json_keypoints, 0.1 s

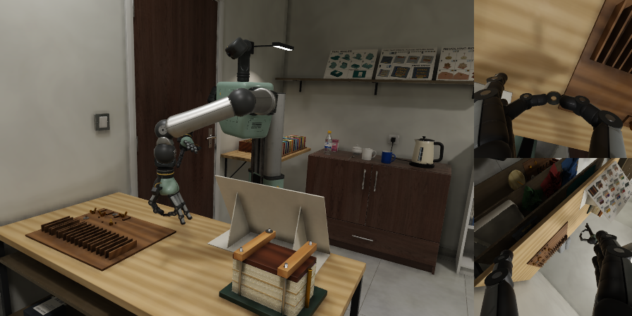R 279 -222 201, 34 76 -56, -31 65 69, 126, tips 0 -76 145, 23 74 147, 0 74 147, -23 74 147. L 576 382 127, 0 1 -100, 69 -72 -1, 16, tips 0 19 129, 23 -78 145, 0 -15 131, -23 -83 144. Base. Camera 920 1505 592, -48 -85 -21, -87 48 4
{"right": {"points": [238.4, -313.2, 267.8, 301.9, -269.7, 150.2, 256.5, -174.8, 251.6], "thumb": [0.0, -75.7, 145.3], "index": [23.0, 74.2, 146.8], "middle": [0.0, 73.9, 146.7], "ring": [-23.0, 73.9, 147.0]}, "left": {"points": [576.4, 381.1, 247.2, 588.6, 369.3, 127.0, 563.6, 395.2, 127.3], "thumb": [0.0, 18.6, 128.7], "index": [23.0, -77.8, 145.4], "middle": [0.0, -15.0, 130.7], "ring": [-23.0, -83.2, 143.6]}, "base": [0.0, 0.0, 0.000]}

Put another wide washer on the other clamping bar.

{"right": {"points": [238.0, -312.8, 268.0, 301.3, -269.4, 150.4, 256.1, -174.5, 251.8], "thumb": [0.0, -75.6, 145.3], "index": [23.0, 73.7, 146.3], "middle": [0.0, 73.6, 146.8], "ring": [-23.0, 73.8, 147.0]}, "left": {"points": [547.7, 424.2, 261.5, 554.6, 418.5, 141.4, 538.8, 432.4, 141.6], "thumb": [0.0, 15.6, 127.5], "index": [23.0, -77.7, 145.4], "middle": [0.0, -9.1, 128.1], "ring": [-23.0, -87.6, 140.6]}, "base": [0.0, 0.1, 0.000]}
